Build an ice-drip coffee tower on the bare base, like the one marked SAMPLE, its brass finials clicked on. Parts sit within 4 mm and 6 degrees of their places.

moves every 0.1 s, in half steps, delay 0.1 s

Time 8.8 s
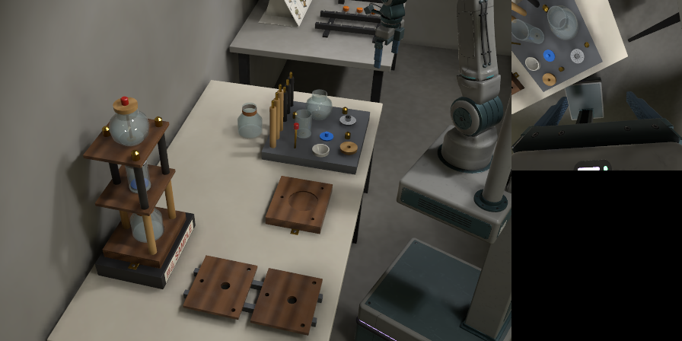C540 R607770713500600499561500579110e640668645

hold
R500494500
R500480500e500482500
R500464500e500464500
R500456500e499452502
R500462500e499456502
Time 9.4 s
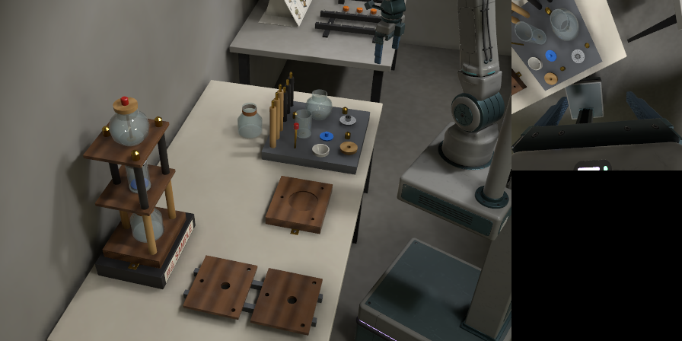C540 R606765713500600499561500579110e641665644

R500474500e499470502
hold
hold
hold
hold
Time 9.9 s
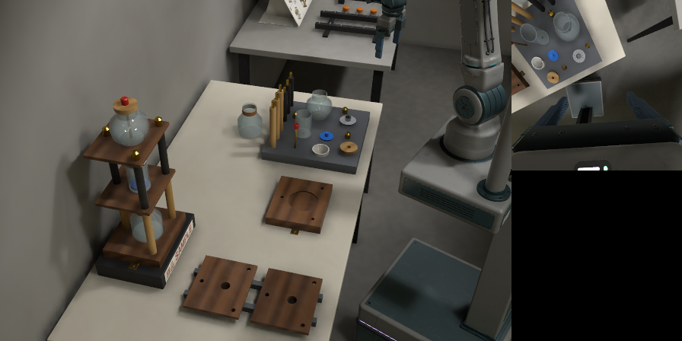C540 R607761713500600499561500579110e640659645

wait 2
B499500505
B498500515
B495500528
B493500541
R499498498 B491500552
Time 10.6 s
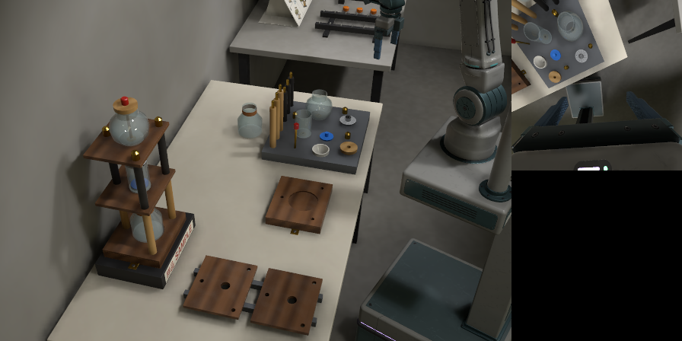C540 R604761711500600499558500581110e640659643

B490499562
B489499570
B488499576
R500500500 B487499581
B486499585
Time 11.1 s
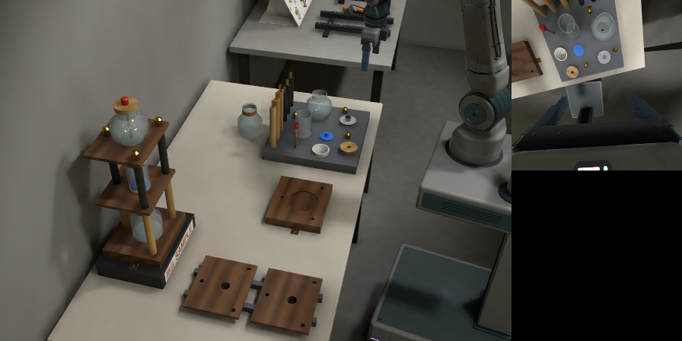C540 R588761692500600499539500592110e638659634

B485499587
B486499586
R500500500 B486499583
B487499579
B488499573
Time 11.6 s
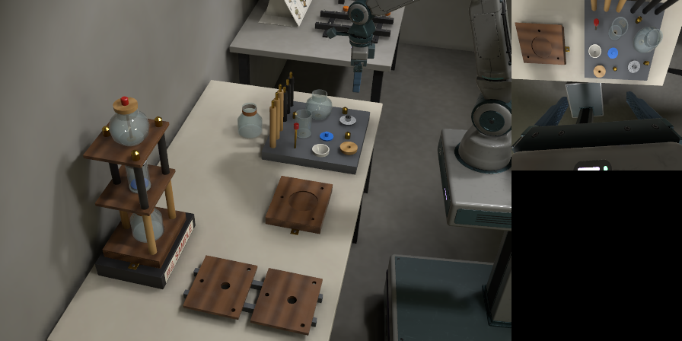C540 R574761662501600500511500599110e639659621

B489499565
B491499555
B492499544
R501500502 B495500533
B496500521
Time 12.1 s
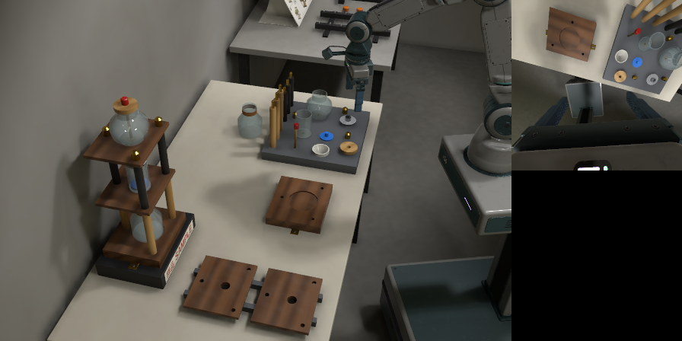C540 R570761638501600500489500599110e642659612

B500500510
R499500502 B509500507
B524500512
B540500521
B552501528
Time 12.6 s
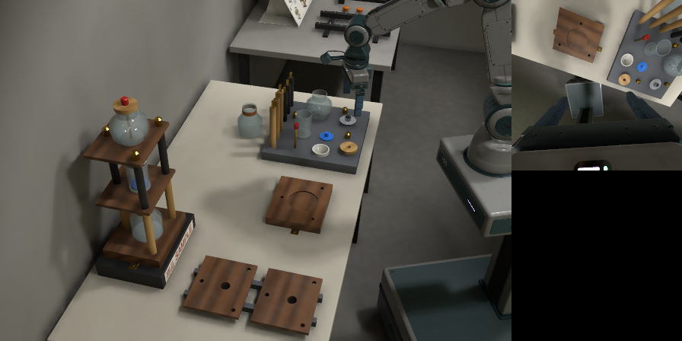C540 R567761633500600500485500599110e639659610

B556501531
R499500498 B553501529
B542501522
B526500514
R503498503
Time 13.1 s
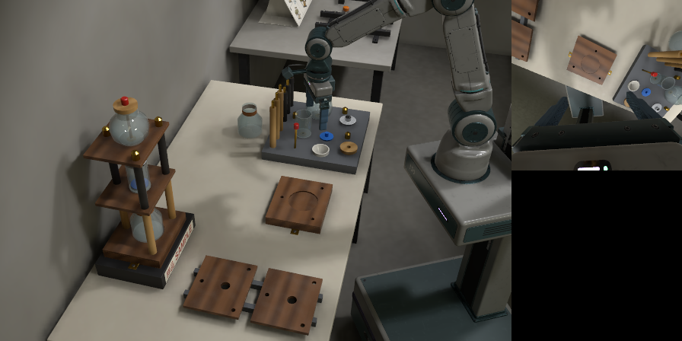C540 R539761616501600500476500597110e614659601

R505498504
hold
hold
hold
hold
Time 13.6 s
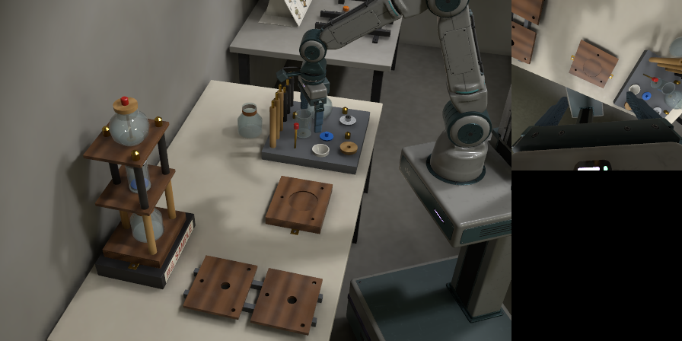C540 R537761615501600500475500597110e612659600

hold
hold
R491506522499500502475
R482512547499502504500
R468522578498504508500
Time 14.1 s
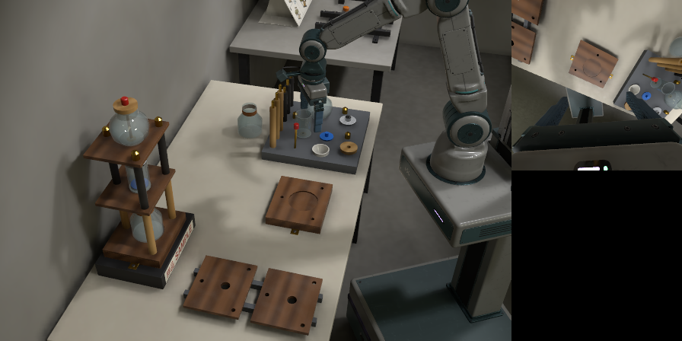C540 R537761616500600500475500597095e611659600

R458526596499504510500
R455530606498504512500
R455530607498504512500
R455530607498504512500
R455530606500504513500
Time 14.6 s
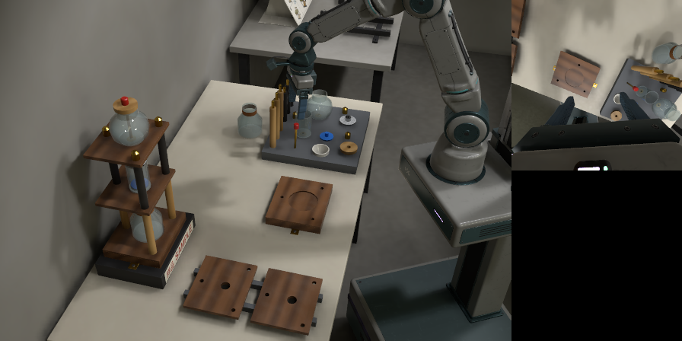C540 R527768639492600498478501598085e600664609

R455530606500504515500
R455530606498506514500
R455528607498506512500
R455530607498504512500
R455530606498504512500
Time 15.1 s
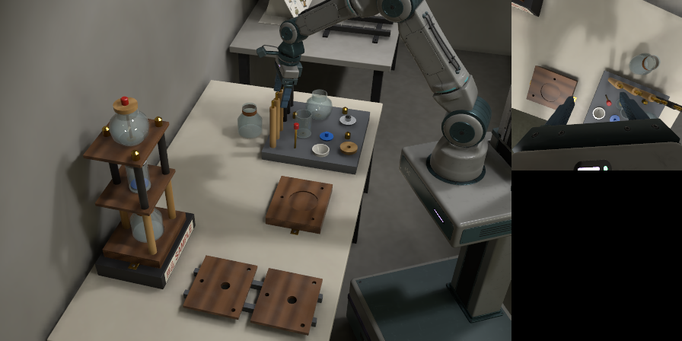C540 R515775666482598497482500598085e589674624

R455530606498504512500
R453530605498504512500
R454530603498504512500
R459538594499504510500
R462546583
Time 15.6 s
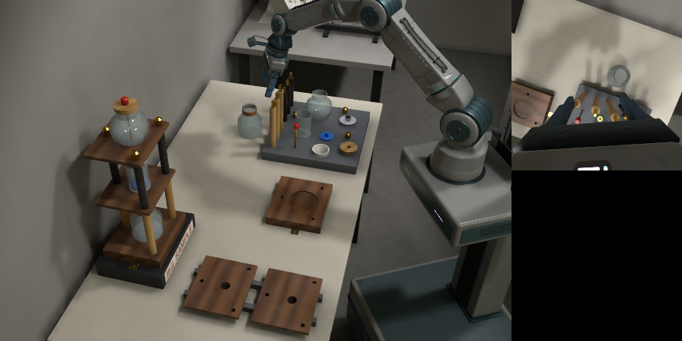C540 R504783692473596495485501599085e581690642

R465560567501502504500
R469570553
R474582536
R479584521
R484572510
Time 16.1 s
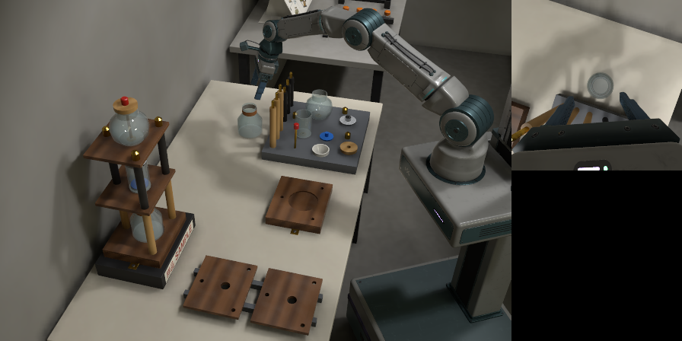C540 R496798708470595495487501599085e574712654

R491548503
R496524501
R499510498
R499502498
hold
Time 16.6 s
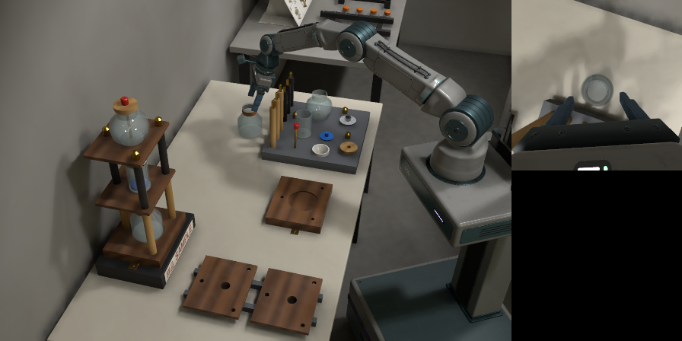C540 R494810710469595496487500599085e572721656

hold
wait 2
R494512500
R487526500
R484536499
R485534500
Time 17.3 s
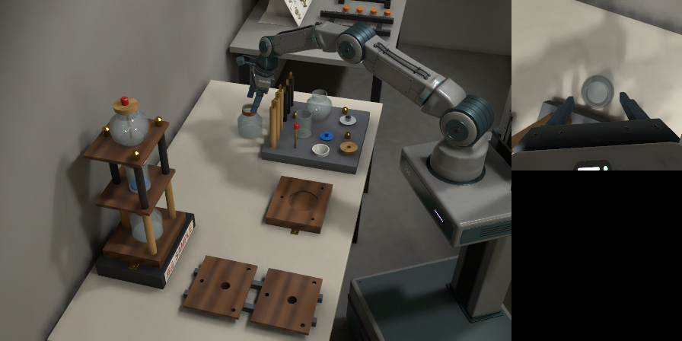C540 R492812709469595496487500599085e571724656

R490526499
R494520500
R496510499
hold
hold
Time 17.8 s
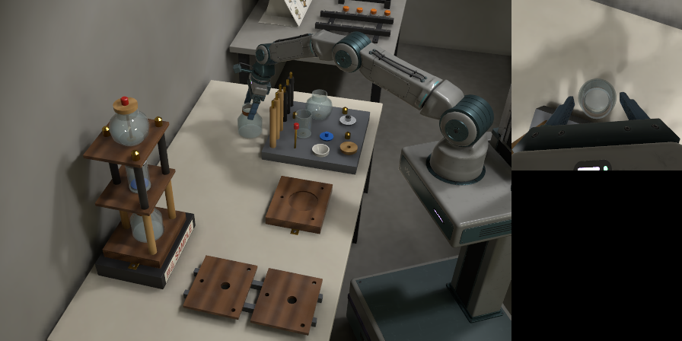C540 R490818709469595496487500599085e569730657

hold
R500500500500498500460
R500500500500498500460
R500500500500500500476
hold
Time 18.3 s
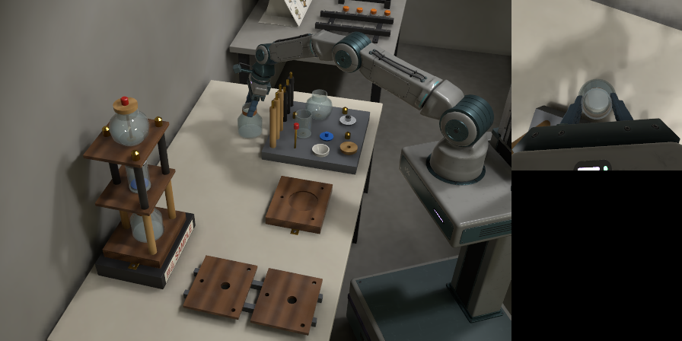C540 R490818709469595495486500599051e569730657

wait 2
R500478500500500500490
R502452494
R501422477
R503414451
R503430421500502500500
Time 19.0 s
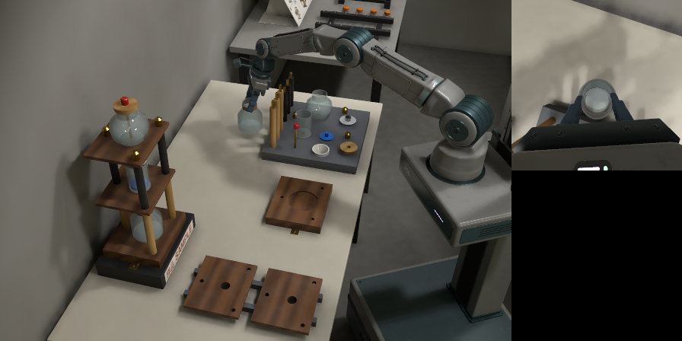C540 R490811708469595495487500599051e570723655

R506458399500504500500
R507482387500506500500
R505490387500508500500
R510494386499508498500
R512494386499508498500
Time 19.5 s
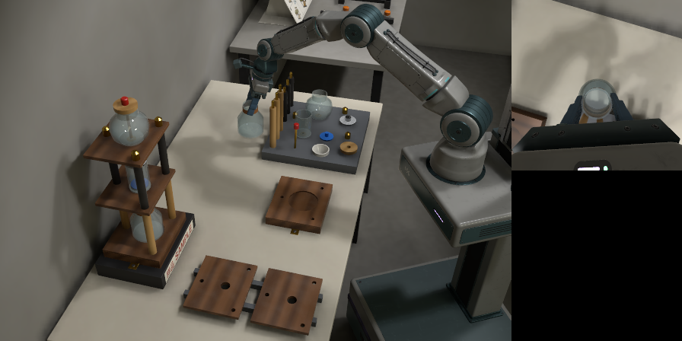C540 R491800684469595497491500600051e572700641

R520494387500508500500e508444427
R526492389500508500500
R535492392500508500500
R543494394498508499500
R552494397498508499500
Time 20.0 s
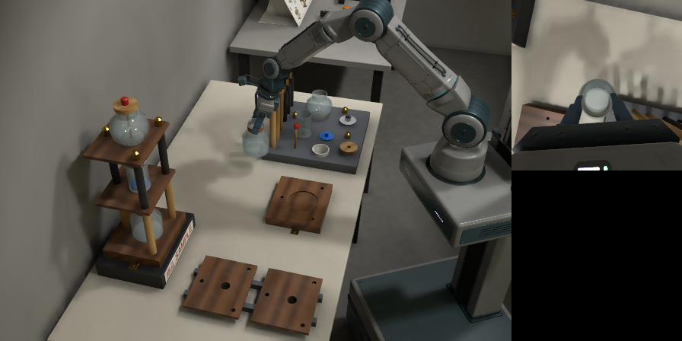C540 R497799656469595500498500600051e574686623

R559494401498508499500
R566494407500508500500
R571494411500508500500
R574494414500508500500
R578494415499508498500
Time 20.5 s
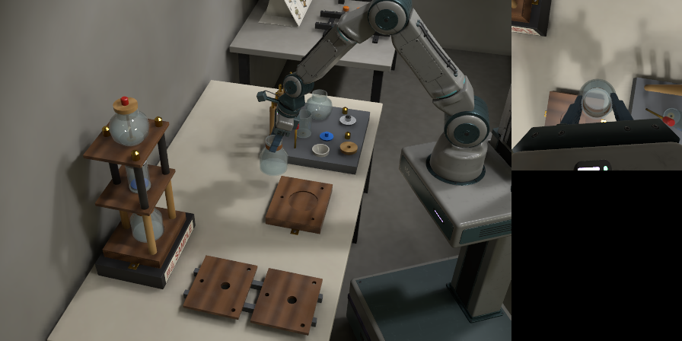C540 R512798632468595502505500600051e583674610

R578496415499508498500
R574500420498508499500
R560524435500504500500
R543548455
R522556477
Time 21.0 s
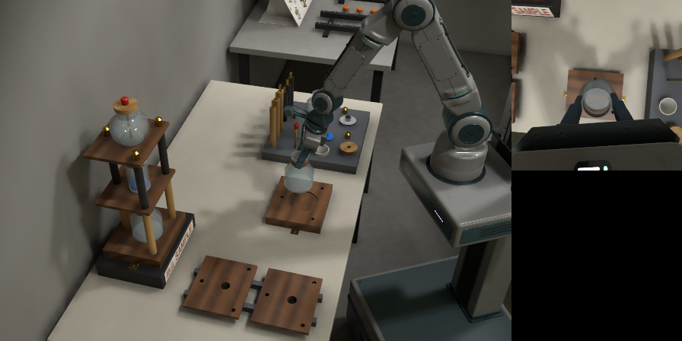C540 R530798612469595504512500599051e593667599

R509542492
R501522498
R500510500
hold
hold
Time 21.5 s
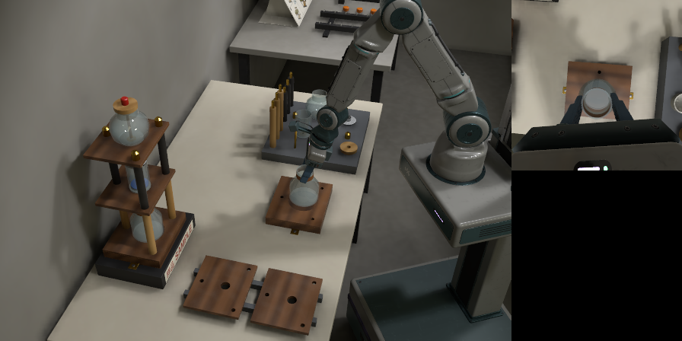C540 R533808609469595504511500599051e587671603

hold
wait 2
R500500500
R498504499
R498508499
R498510499
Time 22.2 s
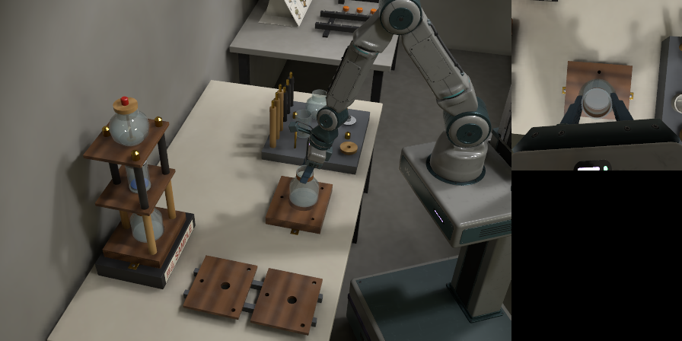C540 R533808609469595504511500599051e586671603

R500510500
R500508500
R500508500
R500508500
R500510500
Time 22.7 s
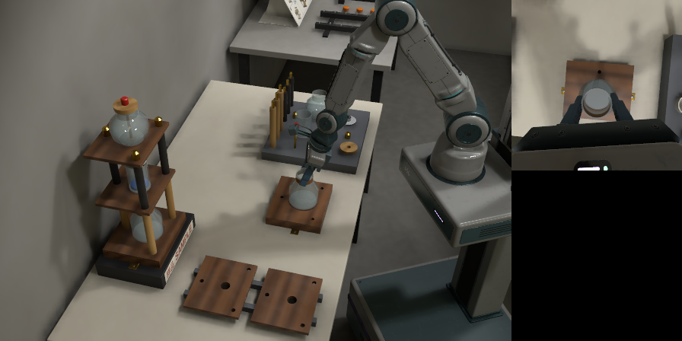C540 R533811609469595504511500599051e584673604

R500510500499500502500
hold
R500498500500500500500
hold
hold
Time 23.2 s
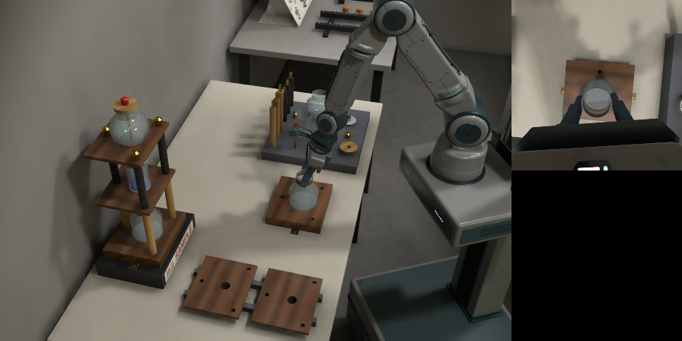C540 R533812609469595503511500599051e583674606

hold
hold
hold
R500500500500500500515
hold
hold
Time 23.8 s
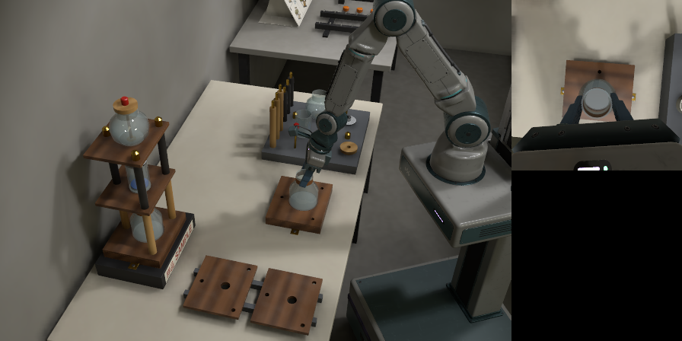C540 R533812609469595503511500599053e583674605

hold
R502494499
R509474499
R519454506
R529442528
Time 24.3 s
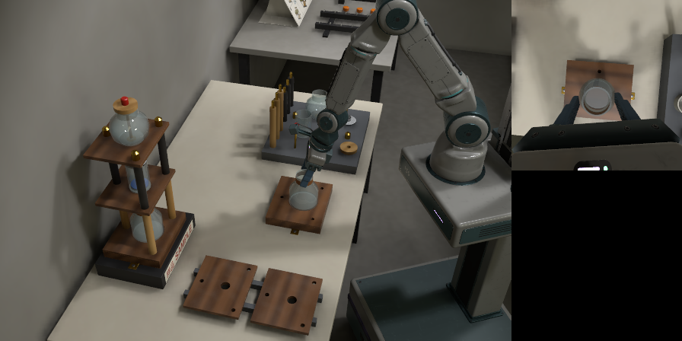C540 R533809609469595503511500599066e585673605

R534450559501498496500
R534478586500492487500
R532504602500488481500
R529520609500486479500
R529520611500486479514
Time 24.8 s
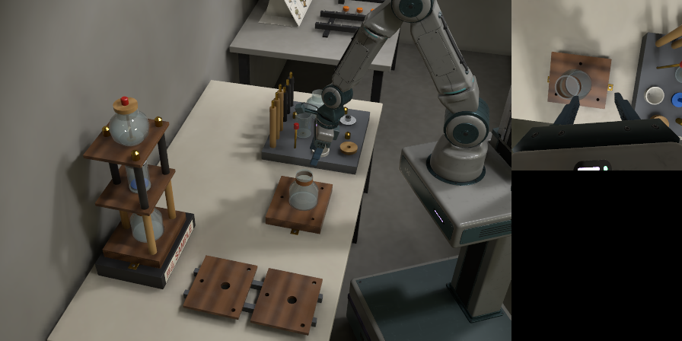C540 R541802627477597502505500600066e595667610

R530518607501486477500
R529518609501486477500
R529518609501486477500
R529524605501488482500
R524534593502492488500
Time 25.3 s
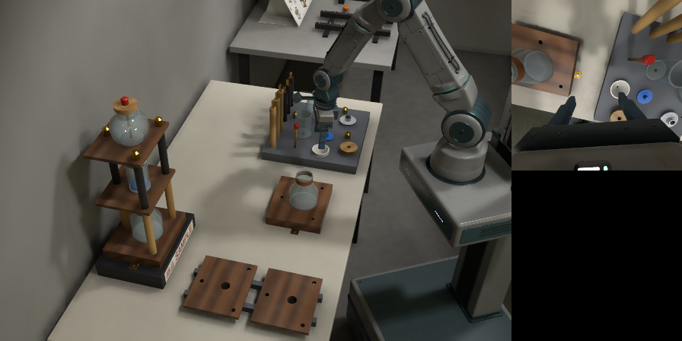C540 R549807654496600500493500600080e590673623

R519550575502496494500
R513566554
R507574531501500498500
R502562513
R499540504
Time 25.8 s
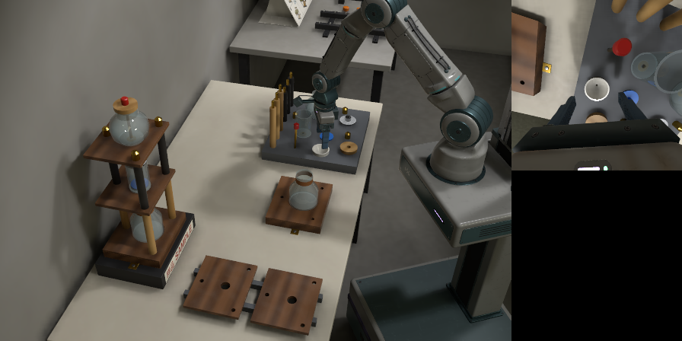C540 R552821668501600500490500599080e583685637

R500518500
R500506500
hold
R500502500
hold
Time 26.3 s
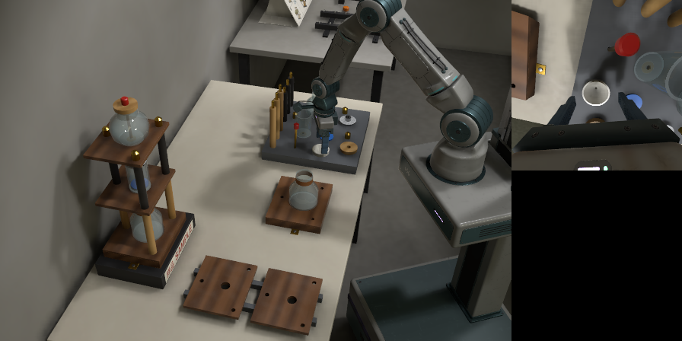C540 R552825669500600500490500600080e581688639

R500500500
hold
hold
hold
R498512499
R495524496
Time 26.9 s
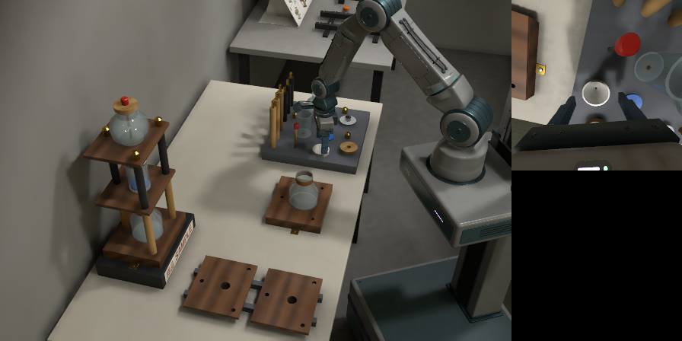C540 R552825669500600500490500600080e581688639

R495530496
R496524499
R500516500
R500512500
hold
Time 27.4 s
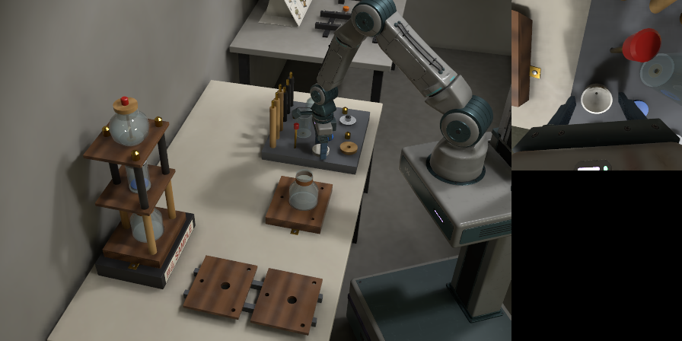C540 R551831668500600500490500600080e578693641

hold
hold
R500500500500500500470
hold
hold
hold
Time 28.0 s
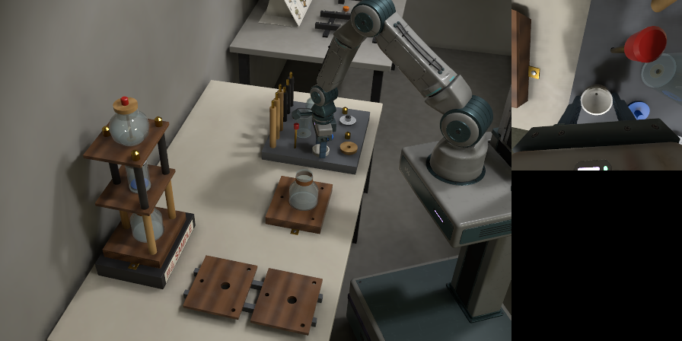C540 R551832668500600500490500600056e578693641

hold
R500500500500500500492
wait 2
R500476500
R501448498
R499416491e530442457
R494404479e534434443
R484412449500504500500e525438430
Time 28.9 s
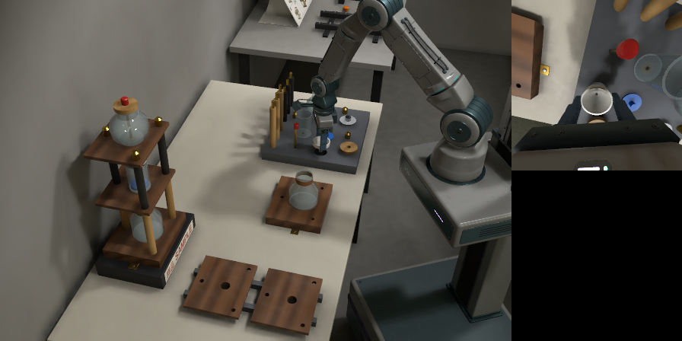C540 R551820667500600500490500600056e581687637

R476432420500508500500e515450423
R470450401500510500500e508462419
R467456396498512499500e507468421
R467458396498512499500
R468458394498512499500
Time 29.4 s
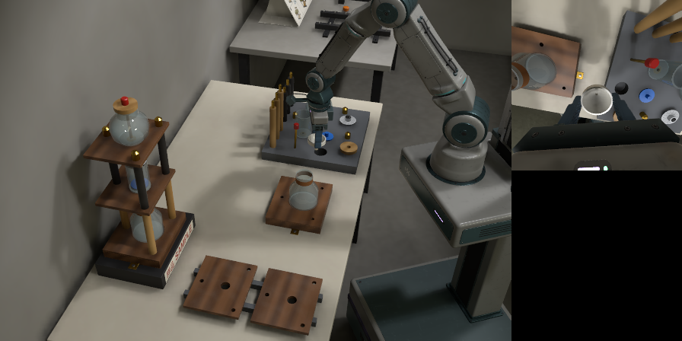C540 R545805646500600500498500600056e586675618

R469458395500512500500
R469458395500512500500
R469458396498512499500
R468464398498512499500
R472492414
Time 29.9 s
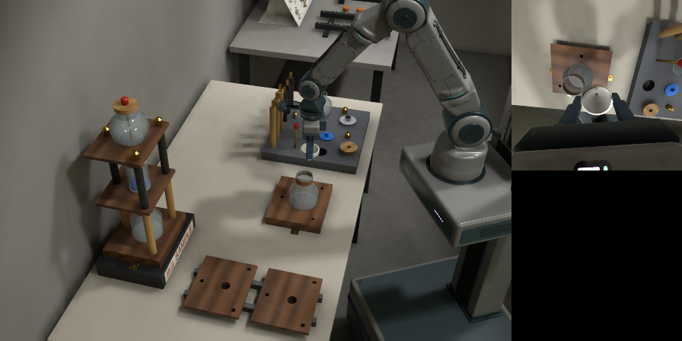C540 R537794620500600500508500600056e590669601

R479526433500504500500
R488542465
R496538486
R501524498
hold
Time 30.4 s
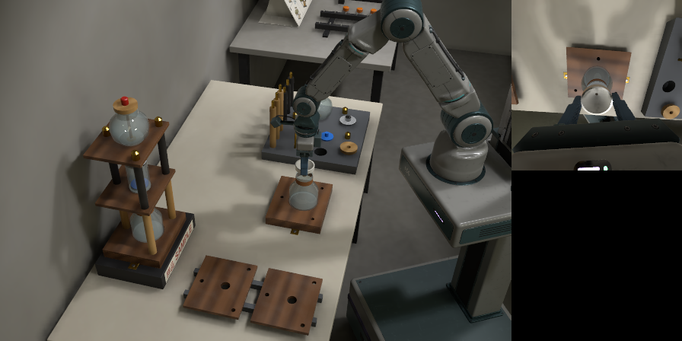C540 R534800608501600500511500599056e586671594

R499502502
hold
hold
R500500500
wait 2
R500504500
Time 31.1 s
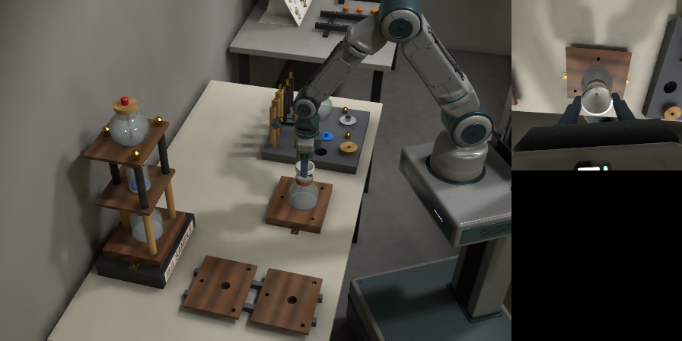C540 R534801609500600500511500599056e585672594

R499508502
R499510502
R499510502
R500510500
R501512498
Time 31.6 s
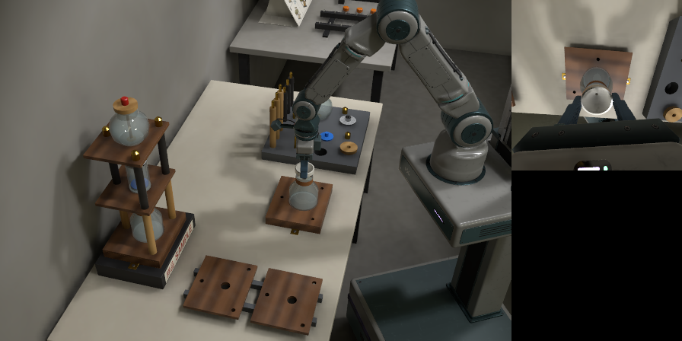C540 R534803609500600500511500599056e584673595

R501512498
R500512500
R500510500
R500510500
R500508500
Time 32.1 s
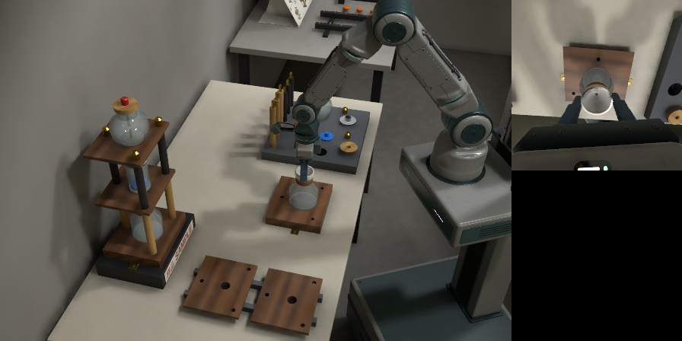C540 R534806609501600500511500599056e582674595

R500500500
hold
hold
hold
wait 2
R500500500500500500516
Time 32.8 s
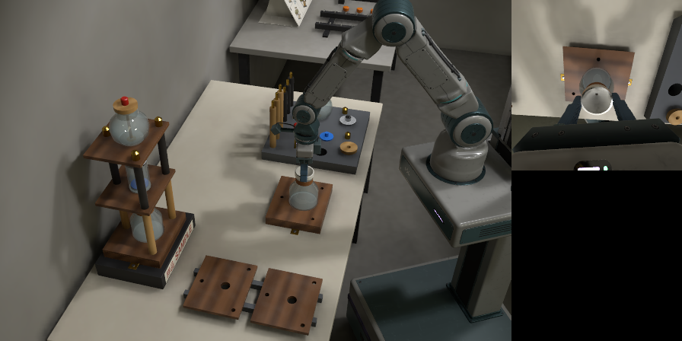C540 R534806609500600500511500599056e581675595

hold
hold
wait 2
R499482502
R498460506
R492440527499498502500
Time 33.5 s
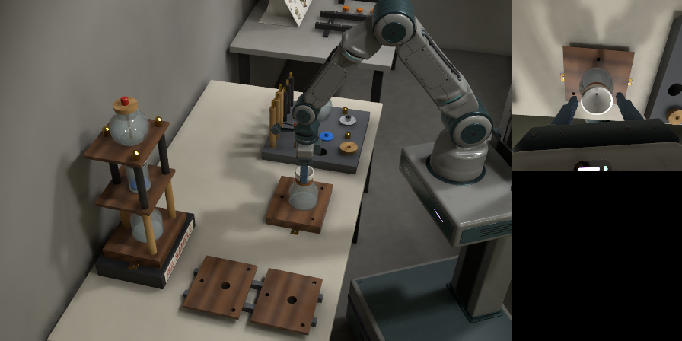C540 R534805609501600500511500599072e582674595

R483434557500494500500
R474440586500484500500
R470452599500476500472
R469460603500470500500
R468462605501468498500
